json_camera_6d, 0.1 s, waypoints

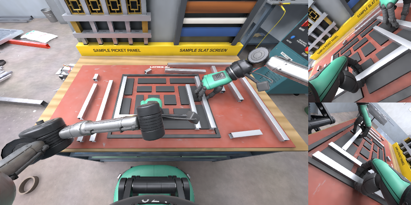R 237 -24 491, 0 56 83, -100 -1 1, 15, tips 15 30 125, 24 61 126, 6 61 126, -10 43 56, -22 42 51. L 8 60 435, 0 56 83, 0 83 -56, 16, tips 15 -33 123, 24 -63 125, 6 -64 124, -10 -42 56, -22 -42 51. Base. Head 0 41. Camera 426, 0 -55 -83
{"right": {"position": [0.237, -0.024, 0.491], "rotation": [-0.017, 0.826, -0.563, -1.000, -0.014, 0.010], "gripper": 0.015, "thumb": [0.015, 0.030, 0.125], "index": [0.024, 0.061, 0.126], "middle": [0.006, 0.061, 0.126], "ring": [-0.010, 0.043, 0.056], "little": [-0.022, 0.042, 0.051]}, "left": {"position": [0.008, 0.060, 0.435], "rotation": [1.000, -0.004, -0.002, 0.002, 0.830, -0.558], "gripper": 0.016, "thumb": [0.015, -0.033, 0.123], "index": [0.024, -0.063, 0.125], "middle": [0.006, -0.064, 0.124], "ring": [-0.010, -0.042, 0.056], "little": [-0.022, -0.042, 0.051]}, "base": [0.000, 0.000, 0.000], "head": [-0.001, 0.718]}

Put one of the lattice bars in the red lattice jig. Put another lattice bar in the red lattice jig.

{"right": {"position": [0.237, -0.025, 0.490], "rotation": [-0.017, 0.832, -0.555, -1.000, -0.014, 0.010], "gripper": 0.001, "thumb": [0.016, 0.033, 0.124], "index": [0.024, 0.058, 0.125], "middle": [0.006, 0.059, 0.125], "ring": [-0.010, 0.044, 0.056], "little": [-0.022, 0.042, 0.051]}, "left": {"position": [0.008, 0.060, 0.435], "rotation": [1.000, -0.004, -0.002, 0.003, 0.830, -0.558], "gripper": 0.001, "thumb": [0.015, -0.035, 0.123], "index": [0.024, -0.062, 0.125], "middle": [0.006, -0.062, 0.124], "ring": [-0.011, -0.042, 0.056], "little": [-0.022, -0.042, 0.051]}, "base": [0.001, 0.000, 0.000], "head": [0.013, 0.701]}
